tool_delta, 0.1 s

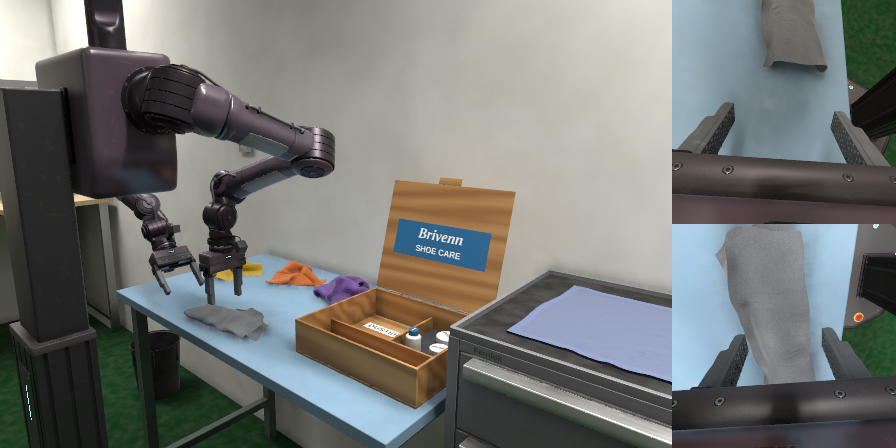R -288 436 1165, 1 100 0, -64 0 -77, 73. L -443 465 1320, 52 69 -50, -69 0 -72, 95. Base. Camera 523, 0 21 98, 100 0 0

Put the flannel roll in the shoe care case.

R500507515500500494513 L500500500 B500500500
